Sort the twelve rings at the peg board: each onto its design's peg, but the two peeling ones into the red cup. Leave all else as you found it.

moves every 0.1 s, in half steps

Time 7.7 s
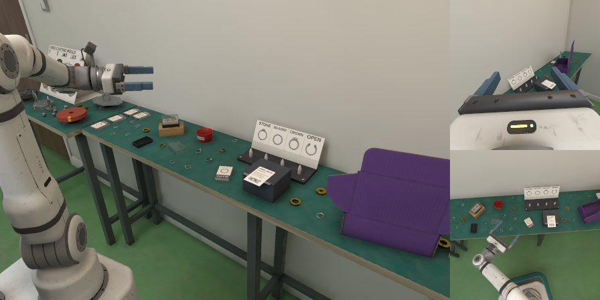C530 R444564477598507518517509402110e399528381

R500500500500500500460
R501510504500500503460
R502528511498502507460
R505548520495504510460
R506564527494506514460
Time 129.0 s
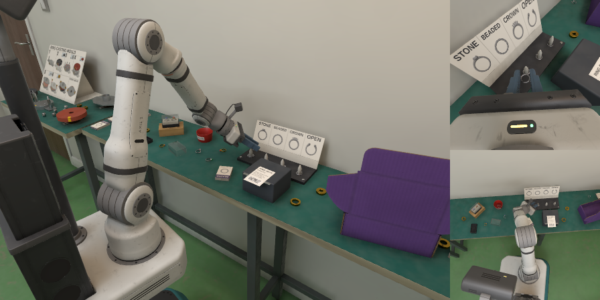C530 R524640504579562506507500400020e446534449

R520512498
R508506500
hold
hold
R508500500
R520500501
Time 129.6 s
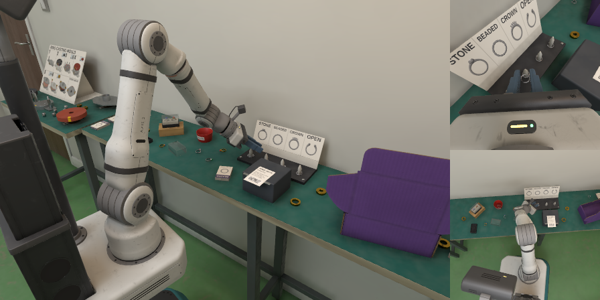C530 R527641504579561505506500400020e448535451

R528500501
R528502501
R525508501
R520516501
R511522501
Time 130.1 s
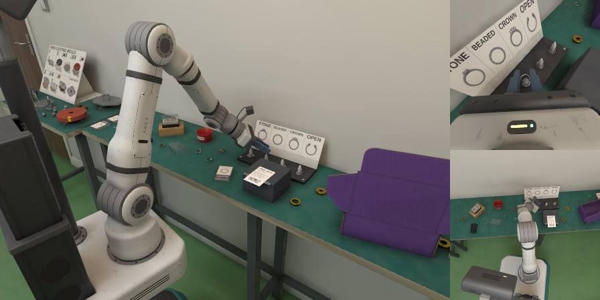C530 R533643504579561505506500400020e452537453

R504526499
R500528500
R500528500
R500524500
R500518500
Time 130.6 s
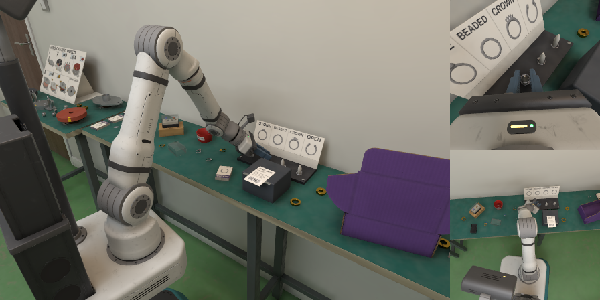C530 R534650504579561505506500400020e456540457

hold
hold
hold
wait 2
R500500500500500500518
hold
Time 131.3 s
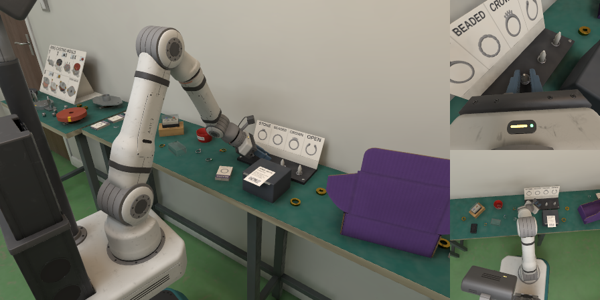C530 R534651504579561505506500400022e456540458

hold
hold
hold
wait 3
R494488500
R487474498
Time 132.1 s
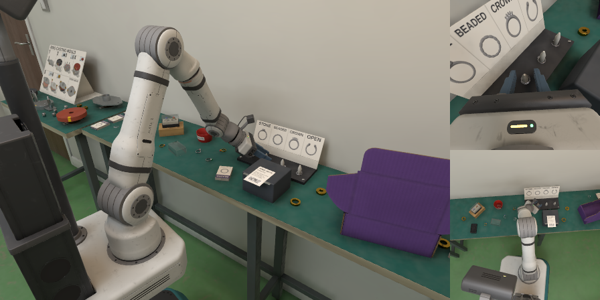C530 R534650504579561505506500400038e456540457

R476458500
R467450505499498501500
R445448517499494501500
R428452527500490500500
R413462541500488500500
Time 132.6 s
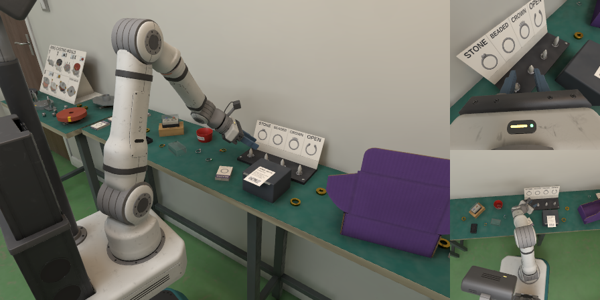C530 R520638509578561509511500401038e445534449

R407470546500486503500
R403480550500486503500
R401484549500484500500
R401492552500484500500
R401494552500484500500
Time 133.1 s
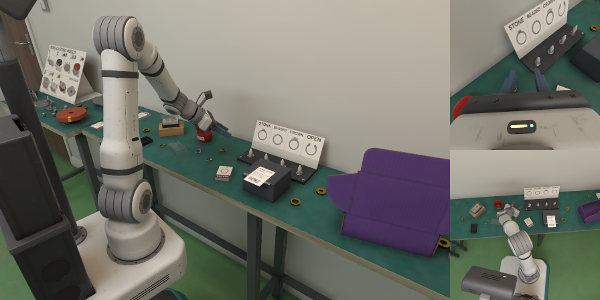C530 R495633523576562519525500403038e436532447

R401494552500484500500
R400496553500484503500
R402498553500484503500
R402498553500484500500
R400498553500484500500
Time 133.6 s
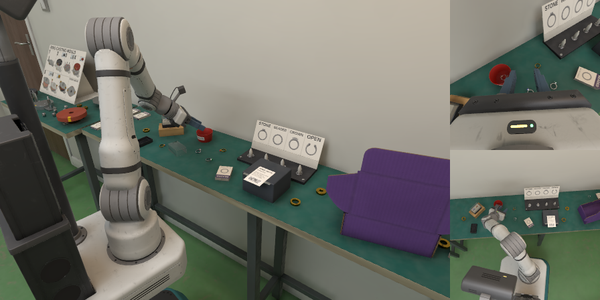C530 R469632537572562530538499408038e429533451

R400498553500484500500
R401500552501484499500
R401500552503484497500
R401500552501484499500
R401500552501484499500
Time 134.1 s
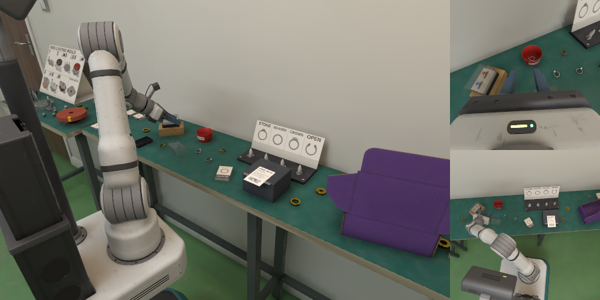C530 R443632551568561540551499414038e420536458

R400502553500484500500
R400504553500484500500
R402504553501484501500
R402504553500484503500
R400504553500484500500
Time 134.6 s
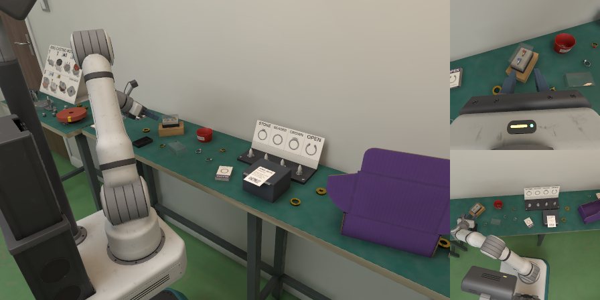C530 R417633566562561549562500422038e410542467

R400506553501484499500
R401508554506484495500
R405508556507486493500
R402510556507486493500
R404512555504486499500
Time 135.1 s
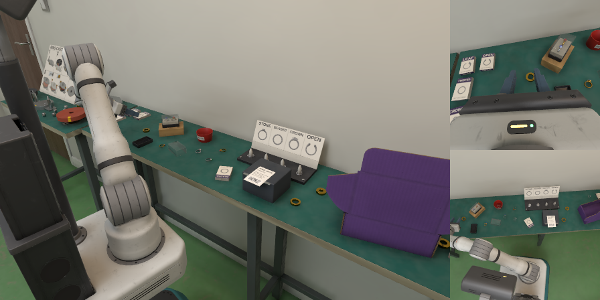C530 R391635581558556559572499430038e397553477

R405514550495486507500
R413518546484488515500
R426518537475490520500
R440518529472490523500
R451518523472492523500
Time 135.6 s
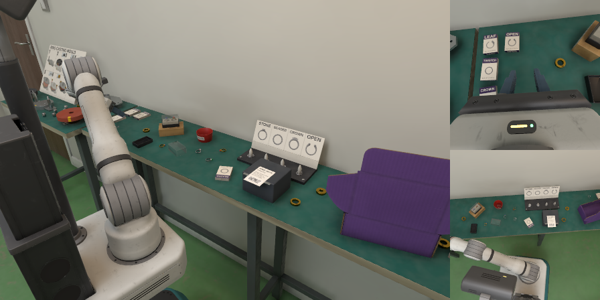C530 R371640592542574552578499438038e390563485

R456522520472492523500
R462524518473494521500
R472524514476494519500
R481528512482496513500
R487530509487498509500
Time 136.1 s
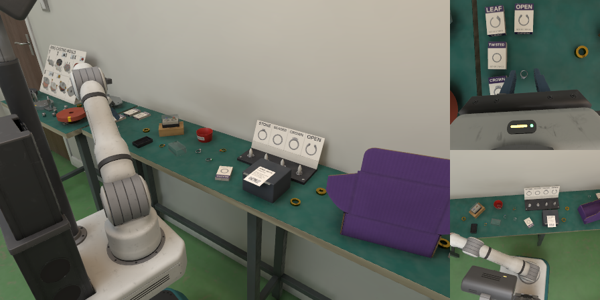C530 R363646596527589537581500442038e389573493

R493524507
R498516504497500503500
R501508501
hold
hold
R500498500
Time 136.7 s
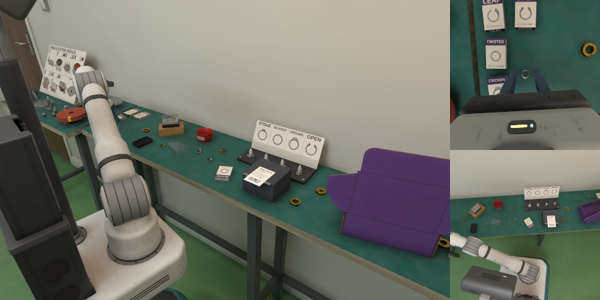C530 R363649597525590535581500442038e389577496

hold
hold
R503506503500500500494
R504516504
R505524506
R504526504
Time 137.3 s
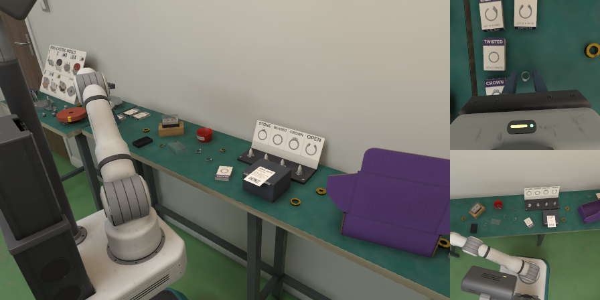C530 R364653598525590535581500441032e389578497

R503526503
R501524501
R500516500
R500510500
hold
hold
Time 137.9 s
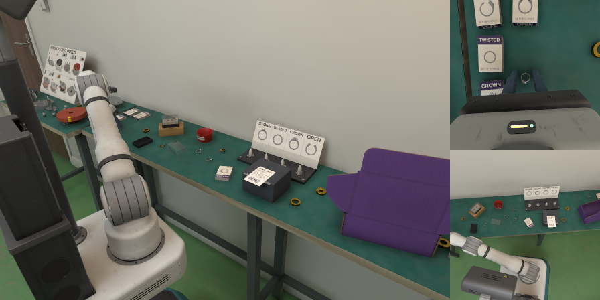C530 R364657598525590535581500442032e389580498

R500506500500500500497
hold
hold
R500506500499500501497
hold
R499506501500500500497
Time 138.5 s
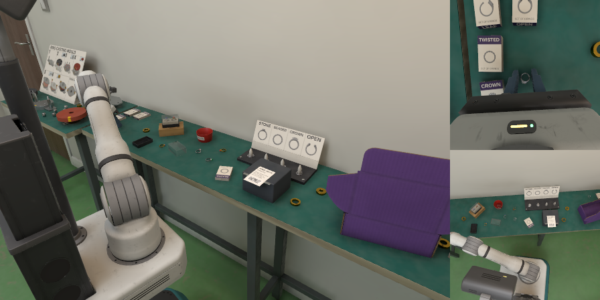C530 R364657598525590535581500441026e389580498

hold
R499506501500500500497
hold
R500506500499500501497
hold
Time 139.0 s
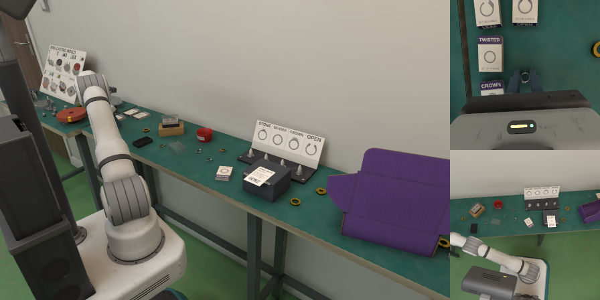C530 R364657598525590535581500442020e389580498

R500506500500500500497
hold
hold
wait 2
R499498501
R500488500
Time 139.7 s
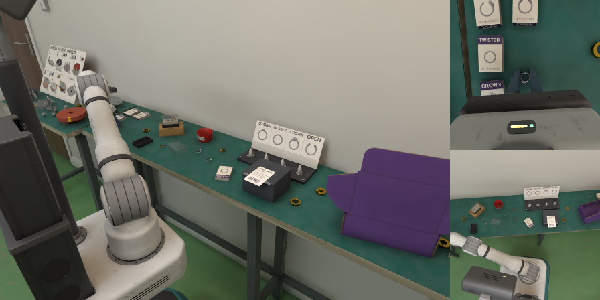C530 R364657598525590535581500442019e389580498

R503470497
R510452493501502499500
R528448483504508496500
R550448471506514495500
R570452458507520493500
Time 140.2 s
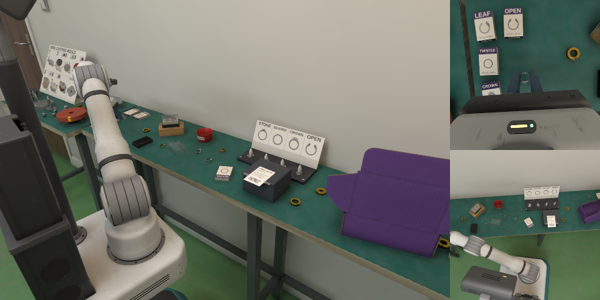C530 R372645594530588536577500436019e392571493

R585460451509524492500
R592468444507526493500
R595470441504526496500
R594474443500526497500
R594476443499526499500
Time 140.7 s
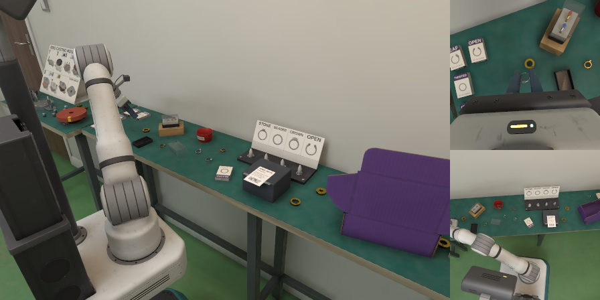C530 R395637578542585532560500420019e402554481

R594480443499526501500
R595482441499526501500
R595486444497526500500
R596488445497526500500
R598490447500526500500
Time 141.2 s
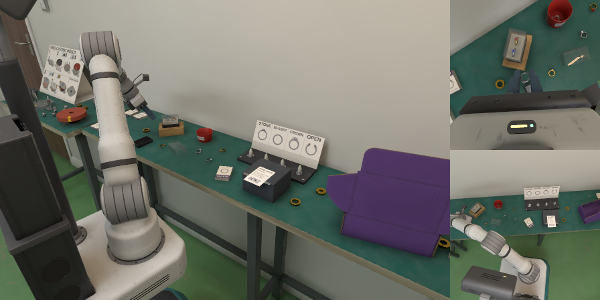C530 R420633563547586521540500408019e413544471

R599492446500526500500
R598496447499524499500
R598496447499524499500
R599498448500526497500
R599498448500526497500
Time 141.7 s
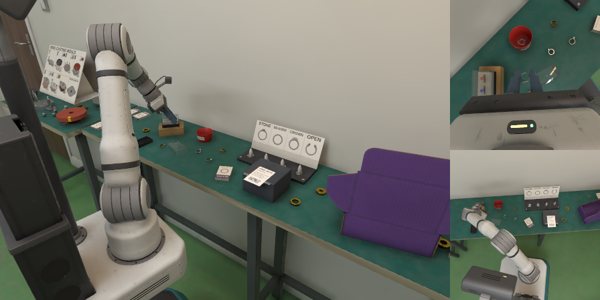C530 R446632548551585510518500402019e423538462

R597500450499526499500
R597498450500524500500
R597500450500524500500
R599500451500524500500
R599502451499526501500
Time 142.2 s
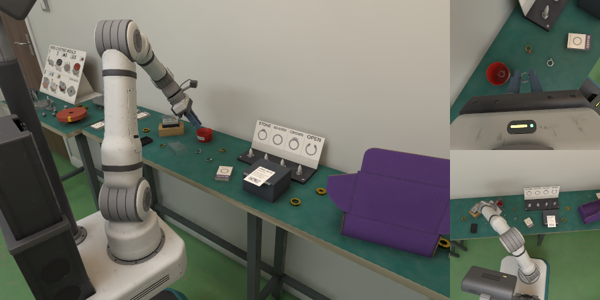C530 R471633534552586498496500400019e432535457

R597502450499526501500
R597502450500526500500
R596502451499524499500
R599502451499524499500
R599504451500524497500
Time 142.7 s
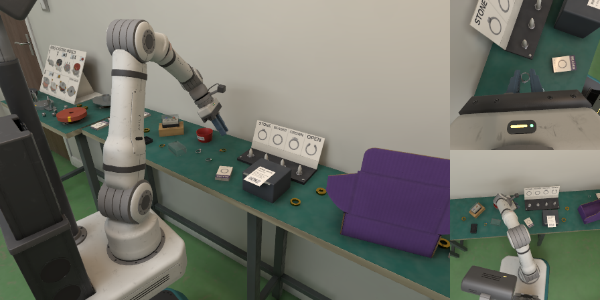C530 R497633520549586486473500404019e440535454

R599504451500524494500
R596504451497524494500
R596506451497522497500
R596508451500522500500
R595508452504522507500
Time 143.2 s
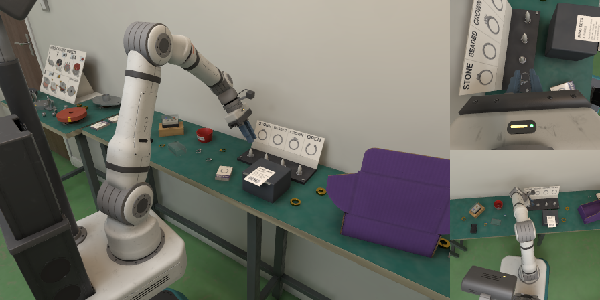C530 R522635507546585475454500411019e450537455

R593510454508524515500
R586512458512522519500
R574514463514518522500
R558516472515514519500
R547520477513512518500
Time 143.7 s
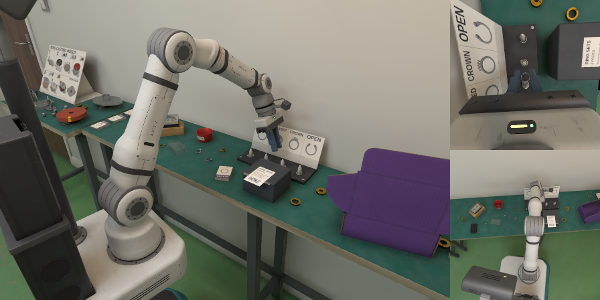C530 R541639497526594480439500421019e464541453

R533522483509508513500
R523524484507506507500
R512516492
R504508496
hold
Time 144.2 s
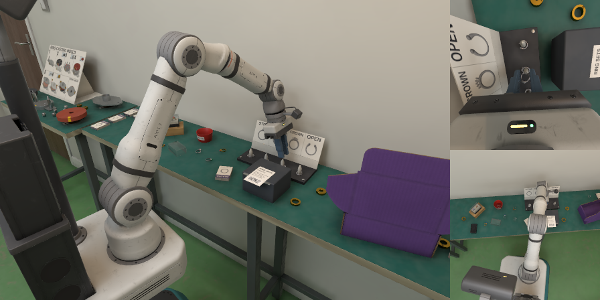C530 R546643494521596483436500423019e470543453

hold
hold
R503502494
R508506490
R508514490
R503522494
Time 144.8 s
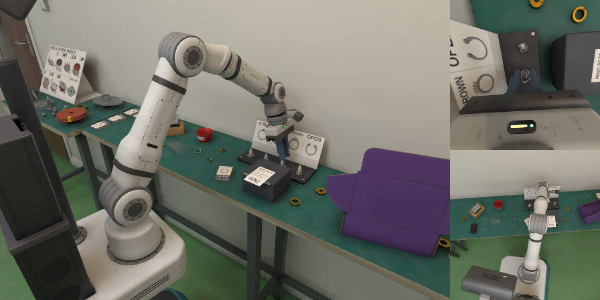C530 R547645493521596483436500423019e471544453

R501526499
R500526500
R500526500
R500524500
R500520500
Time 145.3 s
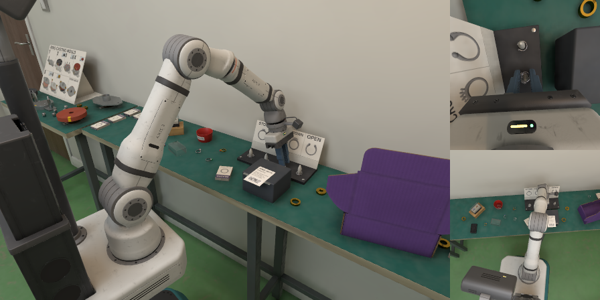C530 R547652492521596483436500423019e473546454

R499516499
R500508500
hold
hold
hold
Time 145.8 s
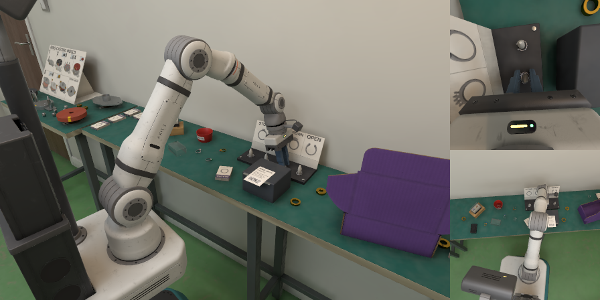C530 R547654492521596483436500423019e474546455

hold
R500500500500500500519
hold
hold
hold
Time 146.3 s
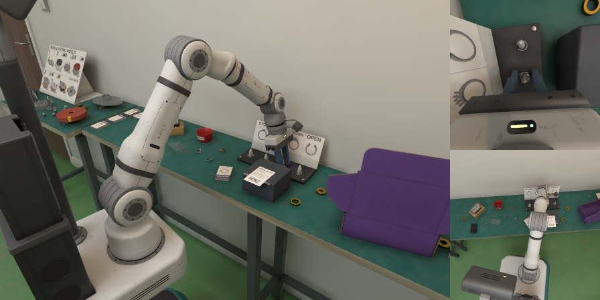C530 R547654492521596483436500423034e474546455

hold
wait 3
R499496499
R499484499e500486500
R500470500e501470501
R501456501e501458501
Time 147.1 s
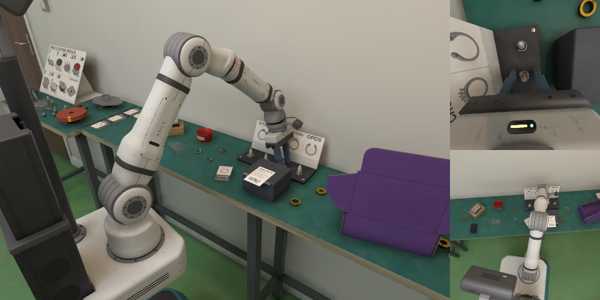C530 R547651492521596483436500423038e474543455

R500446500e499454499
R500446500e497454497
R499452499e499456499
R500458500e500458500
R500458500e500458500
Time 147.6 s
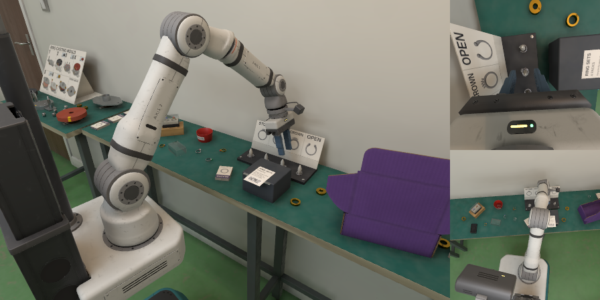C530 R547637492521596483436500423038e473531454

R500458500e501458501
R499458499e501458501
R499460499e501458501
R500466500e506460503
R500480500e506472503
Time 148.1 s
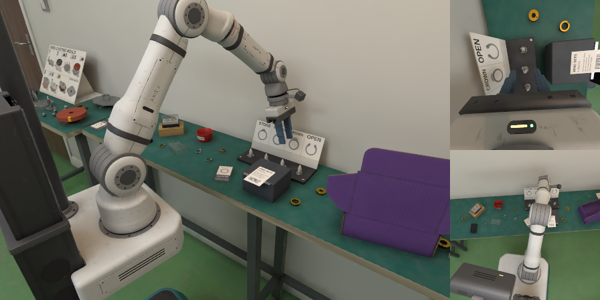C530 R547628492521596483436500423038e473520455

hold
hold
hold
hold
hold
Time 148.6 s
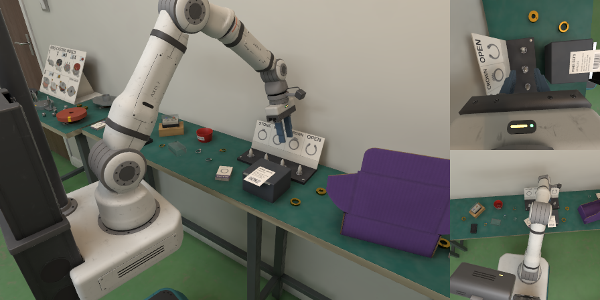C530 R547626492521596483436500423038e474519455

R518498490500502500500
R534498478499504499500
R544498465494512497500
R545500457492520494500
R546502450491528490500
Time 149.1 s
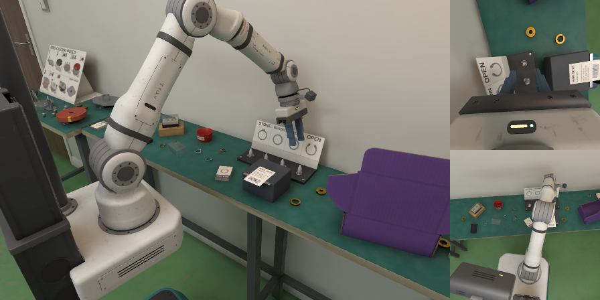C530 R556626484522595477428499430038e478521454

R545504446491534490500
R545504446492538494500
R542506446494538497500
R541506447499538499500
R541506447501538499500
